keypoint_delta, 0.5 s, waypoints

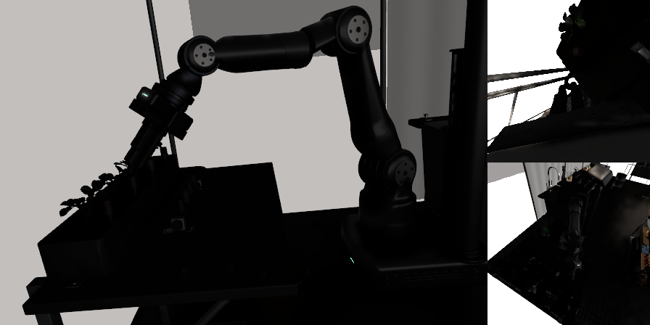R -215 141 607, -60 75 -29, 39 58 71, 11. Base. Camera 348, -3 27 96, 99 11 0

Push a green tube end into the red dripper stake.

R445502488509527568493498563 B500500500
